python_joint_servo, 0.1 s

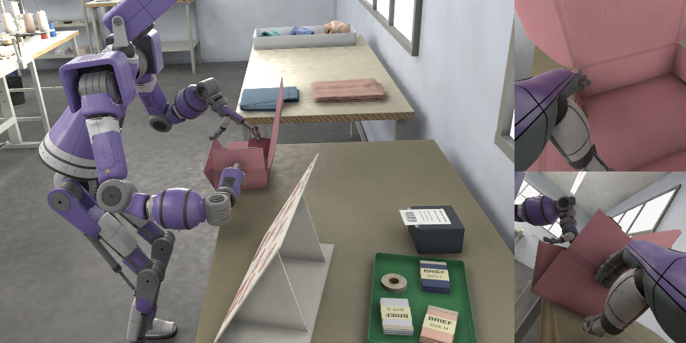R joints 33 30 1 82 120 -85 -91, 434 -171 849, 14 78 -60, 11 60 80, 52, tips 15 14 124, 24 80 126, 6 81 125, -10 41 66. L joints 27 29 -10 137 34 -85 45, 405 116 874, -5 -45 -89, -100 -2 7, 96, tips 15 36 106, 21 -129 107, 5 -130 108, -13 -132 103. Torso joints 414. Base. Camera 627 -1618 1579, -8 90 -43, 100 6 -5
right.servo_j([0.579, 0.527, 0.018, 1.435, 2.091, -1.476, -1.582])
right.gripper.move(0.052)
right.move_thumb(0.015, 0.014, 0.124)
right.move_index(0.024, 0.080, 0.126)
right.move_middle(0.006, 0.081, 0.125)
right.move_ring(-0.010, 0.041, 0.066)
left.servo_j([0.475, 0.509, -0.175, 2.394, 0.597, -1.476, 0.785])
left.gripper.move(0.096)
left.move_thumb(0.015, 0.036, 0.106)
left.move_index(0.021, -0.129, 0.107)
left.move_middle(0.005, -0.130, 0.108)
left.move_ring(-0.013, -0.132, 0.103)
torso.move(0.414)
base.move(0.000, 0.000, 0.000)

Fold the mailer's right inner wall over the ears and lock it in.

right.servo_j([0.578, 0.526, 0.018, 1.439, 2.089, -1.472, -1.581])
right.move_ring(-0.009, 0.041, 0.066)
left.servo_j([0.438, 0.503, -0.169, 2.400, 0.587, -1.454, 0.791])
left.move_middle(0.002, -0.129, 0.109)
left.move_ring(-0.012, -0.130, 0.105)
